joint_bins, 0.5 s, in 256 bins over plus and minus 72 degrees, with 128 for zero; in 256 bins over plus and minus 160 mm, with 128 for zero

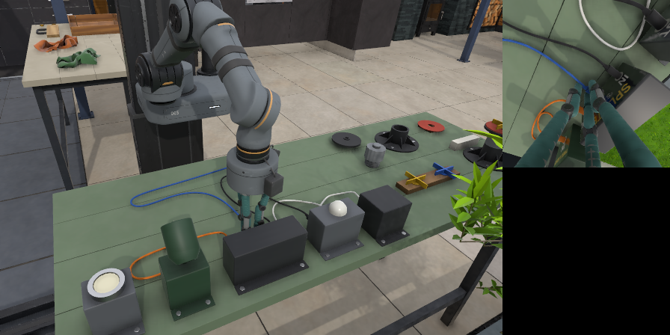R joints 25 -34 46 82 -16 61 7, 633 6 856, 0 0 -100, 24 97 0, 18. Torso joints 714. Base. Camera 1127 -250 1391, -74 38 -55, 44 90 4

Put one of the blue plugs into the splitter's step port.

124 134 134 116 126 136 123 0 128 128 128 128
